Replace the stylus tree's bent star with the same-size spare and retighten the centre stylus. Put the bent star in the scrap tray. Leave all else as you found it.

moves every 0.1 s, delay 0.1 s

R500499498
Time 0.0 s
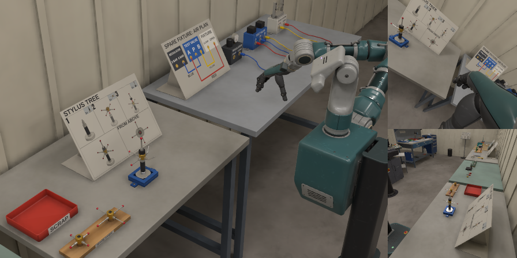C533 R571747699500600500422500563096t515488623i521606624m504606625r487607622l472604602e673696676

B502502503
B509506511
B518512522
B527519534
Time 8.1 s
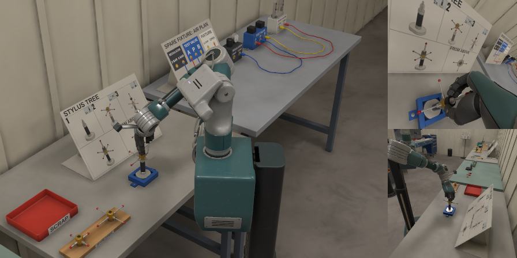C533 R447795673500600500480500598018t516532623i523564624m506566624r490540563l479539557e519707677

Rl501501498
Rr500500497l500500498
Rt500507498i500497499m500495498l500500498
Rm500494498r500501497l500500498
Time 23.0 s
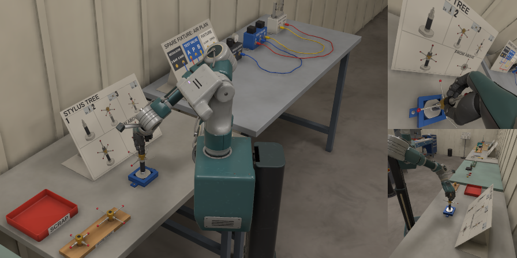C533 R447794673501600500463500593017t516531624i524563625m506565625r490541559l479540553e521702676

R502500498499444501500t500510497i499496499
R503500498499441501500t500511497m500493498r500501498l500501499
R502500498499441501500l500501499
R501500499499441501500r500501499
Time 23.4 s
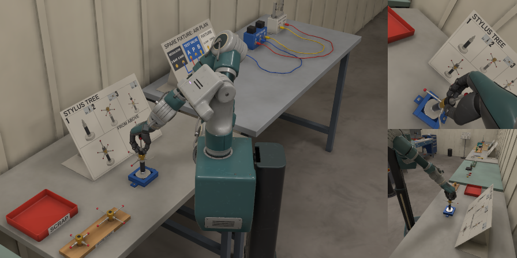C533 R447794673500600500409500541016t516532624i523562625m506564625r490542557l478541552e527688667

R501500499499441500500m500493497r500501499
R501500499499441500500l500501500e468501503
R501500498499441500500
R502500499499441501500
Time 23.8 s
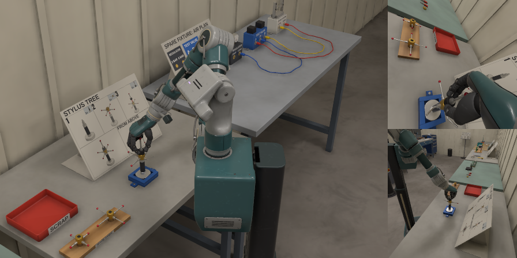C533 R447794673500600501408501461016t516532624i523562625m506564625r490543556l478542551e516681664

R502500499498441500500
R501500499498441500500
R500500499499441500500e470526513
R500500499499442500500
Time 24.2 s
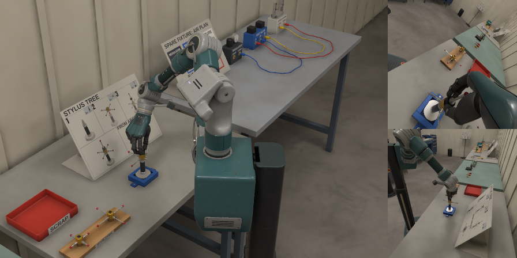C533 R447794673500600500466500406016t516532624i523562625m506564625r490543556l478542551e506689669

R500499499499442500500e466520504
R501499499499441500500t498511497
R501499499499441500500
R500499498499441500500e467501491
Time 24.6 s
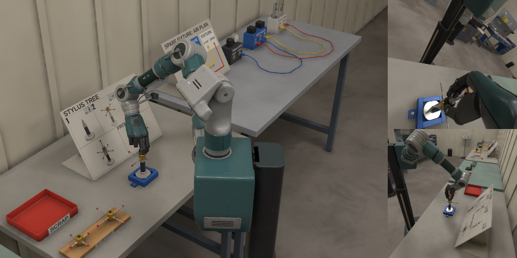C533 R447794673500600500546500411016t516532624i523562625m506564625r490543556l478542551e493696670

R500499498499442500500
R500498498499442500500
R501498498499441500500
R501499498499441500500t499510497
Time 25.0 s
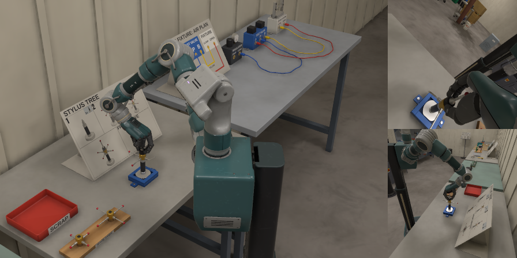C533 R447794673500600500596500472016t515532624i523562625m506564625r490543556l478542551e483694666

R501499498499449500500t500505499i500498500m500497499
R500499498500461500500t500499500i500501500m500500499e498488491
R501499498500484500500m500501500
R501499498500510500500t500498500i500502500m500502500
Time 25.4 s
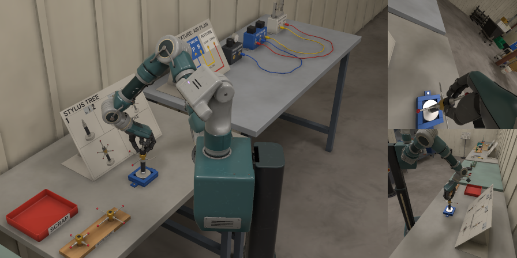C533 R447794673500600500593500536019t516530624i523563625m506565625r490543556l478542551e481689662

R501499499501534500500t500498500i500502500m500502500
R501500500501549500500t500496500i500504500m500504500
R502500499501556500500t500493500i500507500m500505500r500500503l501498502
R502500498501559500500t500493500r500499504l500499503
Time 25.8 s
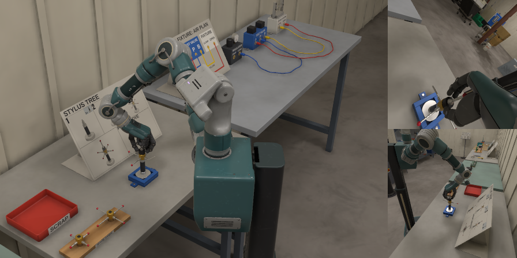C533 R447794673500600500599500487026t515526624i523566625m506568625r490543556l478542551e481691663

R502500498501559500500t500496500i500504500r500498507l501498505
R501499498500559501500m500501500r500499504l500499503
R501499498500558501500i500501500r500501503l501498503e529505512
R501500497501558500500r500500502l501499503
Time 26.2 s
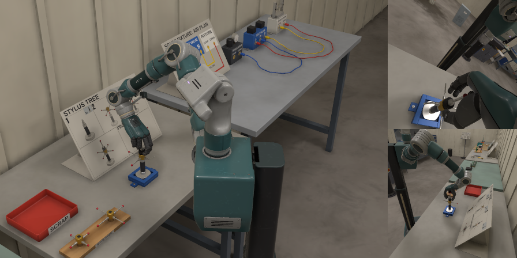C533 R447794673500600500558500419035t515521624i523571625m506572625r490541562l478540556e488696669

R501500497501558500500
R501500497501559500500r500500502
R501499497501559500500r500500502l500500501
R501499497501558500500r500499501e527479491
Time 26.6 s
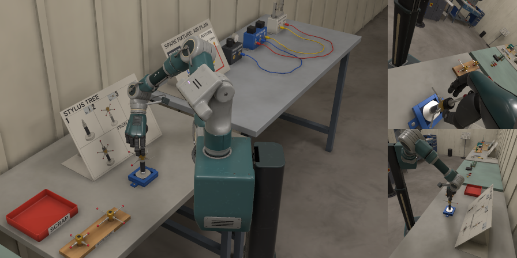C533 R447794673501600500480500402036t515521624i523572625m506572625r490541565l479539558e501694671

R500499497501558501500r500499501
R500500498501558500500
R500499498501558500500
R500499498501558500500
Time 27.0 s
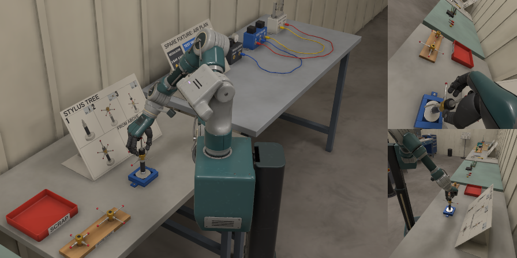C533 R447794673501600499415500447036t515521624i523572625m506572625r490540566l479539559e512685667

R500499498502558500500
R500499498502558500500
R500499498501558500500
R499499498501558500500e513527515
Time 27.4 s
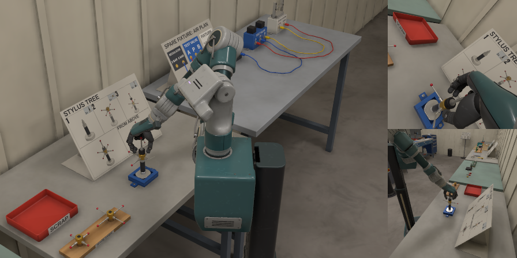C533 R447794673500600499404500526036t515521624i523572625m506572625r490540566l479539559e523683664

R499499499501558499500
R497499499502558499500m500499500
R498499499502550499500t500506500i500494500m500493500
R498499499502539500500t500511500i500489500m500488500
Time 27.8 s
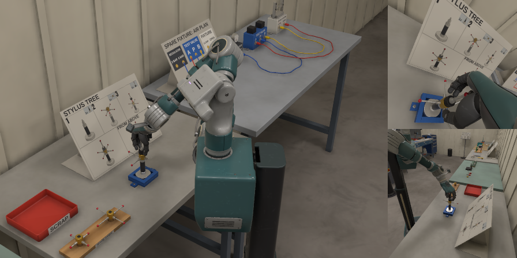C533 R447794673500600499453501588035t515521624i523572625m506571625r490540566l479539559e525695671

R499499499501524500500t500511500i500489500m500493500
Rt500503500i500495500m500501499
Ri500500499m500497499
Rt501505498i500498499m500493498r500500499l500501499
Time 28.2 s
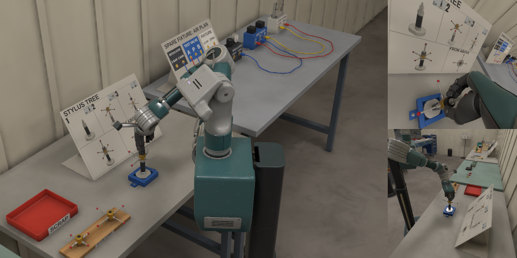C533 R447794673500600499480501598020t515529624i524562626m506566625r490540566l479539559e519705677

Rt501507498i499497499r500500497l501500497
Rt500508498m500495498l501500497
R500499499500497500500t500508498i499497499m500495498r500500497l501500497
R500499498500486500500r500500497l500500497
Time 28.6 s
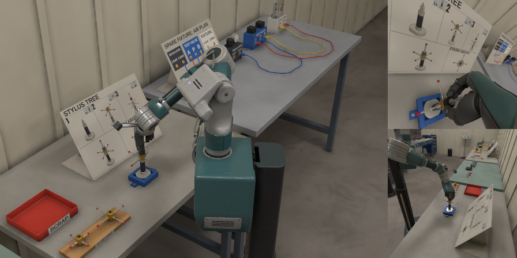C533 R447794673500600500479500598017t515530624i523561625m506563625r491540563l479539556e519705677

R501499498500473500500t500509498i500496499m500494498
R501499498500457500500r500500497l500501498e517461480
R502500498500447501500t500510497m500493498l500501498
R502500497499442501500t500511497i499496499r499501497
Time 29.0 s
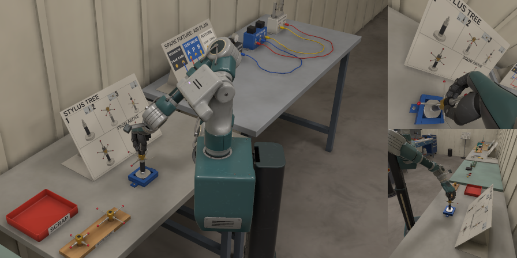C533 R447794673501600500440500580017t515530624i524561625m507563625r491540560l479540553e523696672

R502500498499441501500t500513496i499495499m499492497l500501499
R502500499499441500500l500501499
R501500499499441500500r500501498
R501500499499441500500t500512497l500501499e467494500
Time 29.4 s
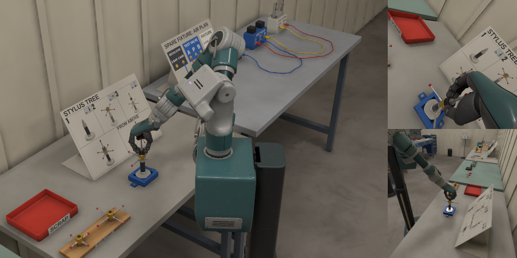C533 R447794673501600500401500511016t515531624i523560625m506563625r490541557l479541552e524684665

R501500499499440501500
R503501499498441500500r500502499
R502500499498441500500
R501500499499441500500
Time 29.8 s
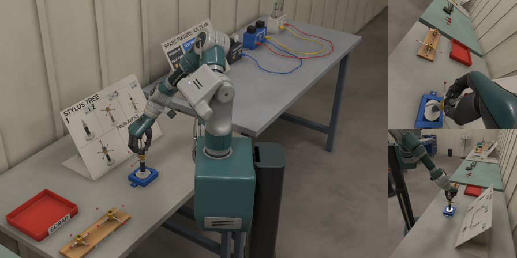C533 R447794673500600500424500435016t515531624i523560625m506563625r490543556l478542551e512684666

R501500499499441500500e471526513
R501500499499442500500
R500500499499442500500e467523507
R500500500499441500500
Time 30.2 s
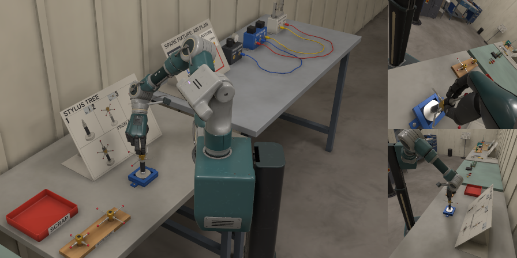C533 R447794673500600501496501400016t515531624i523560625m506563625r490543556l478542551e501692670

R500500499499441500500e464511497
R500500499499441500500
R500499498499441500500
R501499498499441500500
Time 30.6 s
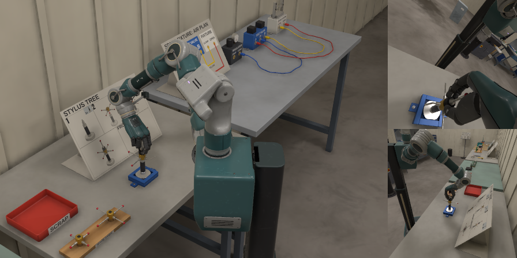C533 R447794673500600501570500429016t515531624i523560625m506563625r490543556l478542551e488696669

R501499497499442500500
R501500497499441500500e485487485
R500500498499444500500t499508498i500498499m500495498
R500500498499454500500t500502500i500499500m500499500
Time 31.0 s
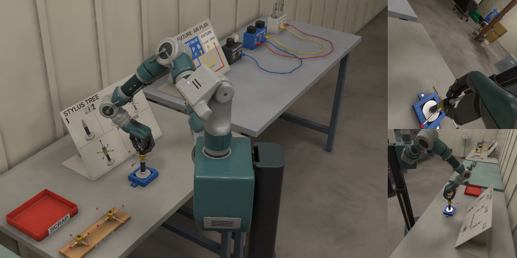C533 R447794673500600500600500503016t515531624i523560625m506563625r490543556l478542551e481692664

R501500498499471500500t500499500i500501500m500501500
R502500498500497500500t500499500i500501500m500501500
R501500498501522500500t500498500i500502500m500502500
R501500498501542500500t500498500i500503500m500503500
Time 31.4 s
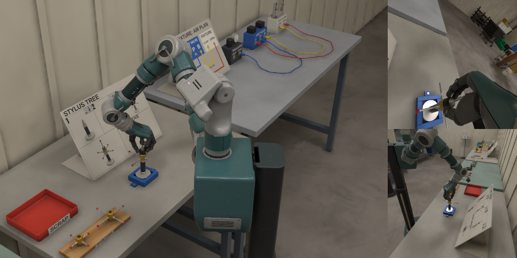C533 R447794673500600500596500529020t516528624i524562625m506564626r490543556l478542551e481688661

R501500499501553500500t500494500i500508500m500507500r500499502l500499501
R501500499501558500500t499492500i500509500m500507500r500496504l501497503
R502500498501559501500t499495500r500499505l501498505
R502500497501559501500t500499500r500499503e521511515
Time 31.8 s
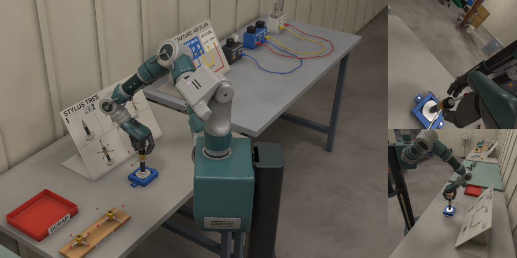C533 R447794673501600501591500458034t515521625i524570625m506571626r490541559l479539553e482694665

R501499497500559501500t500501500r500501504l500500502
R500499498500558500500l500500502
R501500498500558500500r500500503
R501500497501558500500l500500502e533491502
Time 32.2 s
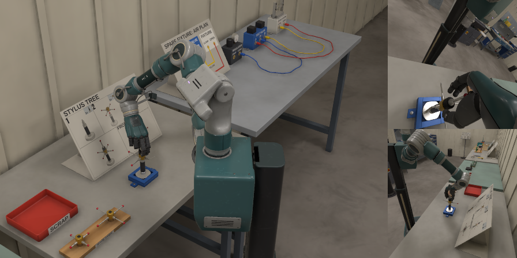C533 R447794673500600500531500405036t515521625i524572625m506572626r490541563l479539557e492696670

R501500496501559500500r500500502l500500502
R501499497501558500500r500500502
R501499498501558500500r500499501l501500502
R500499498501558500500r500499501
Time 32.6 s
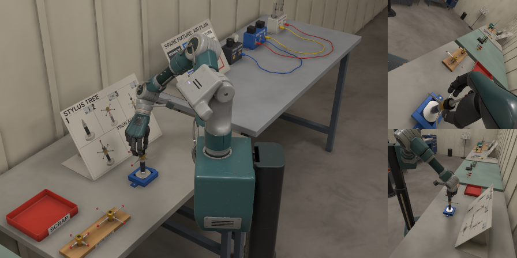C533 R447794673500600500452500412036t515521625i524572625m506572626r490541566l478539559e505691670

R500499498501559500500
R500499498502558500500
R500499498502558500500
R500499498502558500500
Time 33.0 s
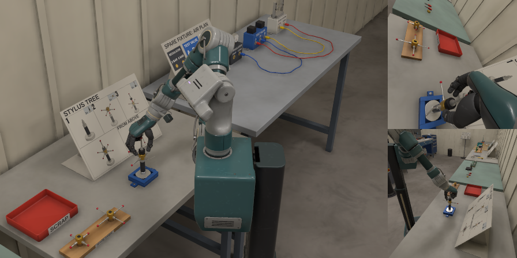C533 R447794673501600500403500476036t515521625i524572625m506572626r490540566l479539560e516683665

R500499498501558500500
R500499498501558500500
R499499498502558500500e507531519
R498499499502558499500
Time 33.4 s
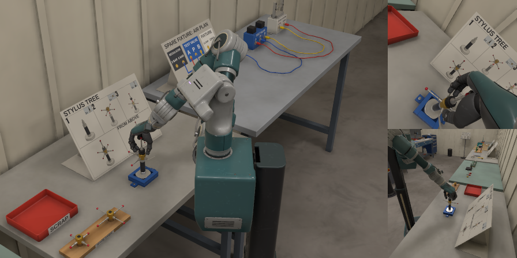C533 R448794673500600499416501555036t515521625i524572625m506572626r490540566l479539560e527687667

R497499499502555499500t500505500i500496500m501495500
R498499498501545499500t500510500i500491500m501490500
R499499499501532500500t500504499i500496500m500496499
R499499499501516500500t500505499m500498499r500500499l500500499
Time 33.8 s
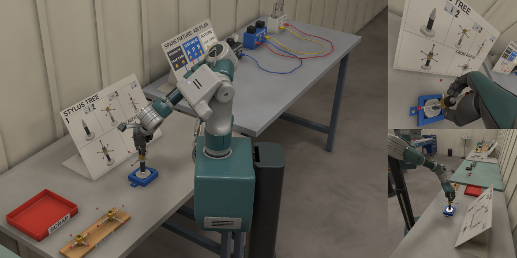C533 R447794673500600499471501596024t515528625i524566625m507566626r490540566l479539560e522701675

Rt501507498i499499499m500498498r500500497l500500497
Rt501511497i499496499m500495498
Rr500500497l501500497
Rt500507498i500496499m499493498r500500497l501501497
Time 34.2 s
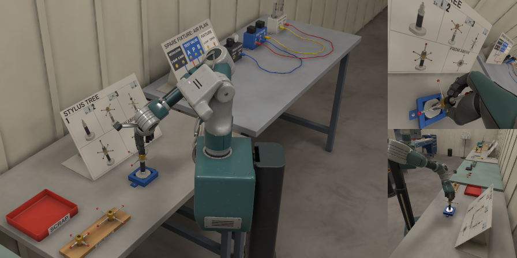C533 R447794673500600500480500598018t516533623i523565625m507566625r490540563l479539557e520707677

Rt500504499i500497499m499494498r500500497
R501499499500492500500r500500497l500500498
R501499498500480500500t500505499i500498500r500500497l500500498
R501499498500464500500i500499500l500500498
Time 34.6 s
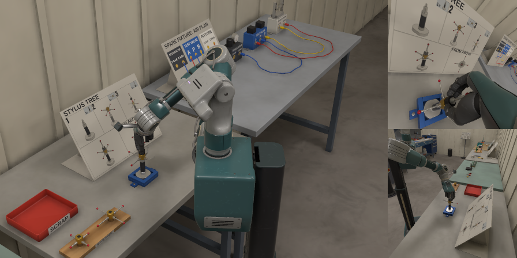C533 R447794673500600500473500596017t516532623i523563624m506565625r491540560l479540554e520706677

R501499498500451501500
R502499498499444501500t499507499i500498500m501495499r499501498l500501498
R502499498499442501500t499508498m501494499e506465478
R501500498499441500500t499510497i499497499m500493498
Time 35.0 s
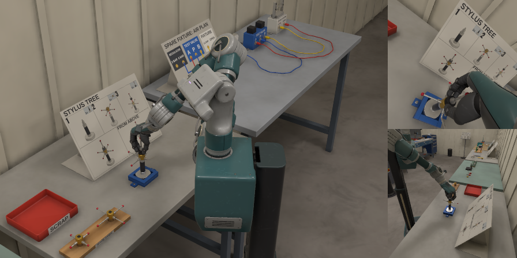C533 R447794673500600500419500559017t516533624i524563625m506565625r490541557l479540552e527692670

R501500498499440500500i499496499r500502499l500501499
R500500499499441501500t500510497i499497499
R501500499499441501500t500511497i500496499m500491497
R502500499499441500500
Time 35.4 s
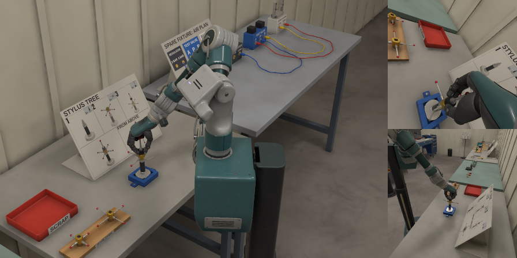C533 R447794673500600501402500481016t516533624i523562625m506565625r490542556l478542551e519681664

R502500499499441500500
R501500499498441500500
R501500499498441500500
R501500500499442500500
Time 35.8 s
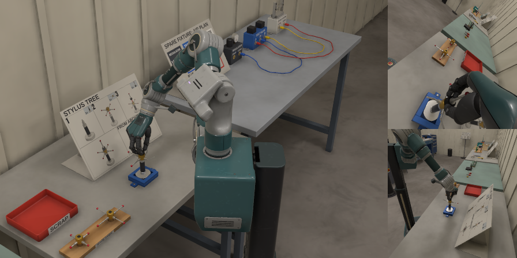C533 R447794673500600501448500415016t516532624i524562625m506564625r490543556l478542551e507686667

R501500500499442500500
R500500499499442500500
R500499499499441500500e465515500
R500499499499441500500
